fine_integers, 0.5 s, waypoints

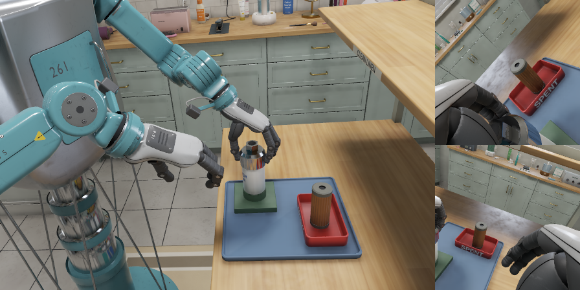R 422 -166 1034, -4 40 -91, 99 10 0, 55, tips 15 12 124, 21 82 125, 4 82 125. L 487 55 936, 0 0 -100, -100 -5 0, 50, tips 15 -13 125, 21 -78 125, 4 -78 125. Base. Camera 621 -611 1378, -26 82 -51, 96 26 -9
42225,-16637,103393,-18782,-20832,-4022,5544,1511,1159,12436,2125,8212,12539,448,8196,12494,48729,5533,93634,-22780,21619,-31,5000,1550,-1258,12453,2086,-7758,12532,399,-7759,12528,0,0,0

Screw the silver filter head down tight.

42203,-16644,103392,-18786,-20833,-4019,5581,1518,1137,12435,2122,8231,12539,451,8211,12496,48690,5508,93632,-18580,25419,-100,3550,1664,-4419,11748,2009,-5712,12062,463,-6506,12220,-19,6,0
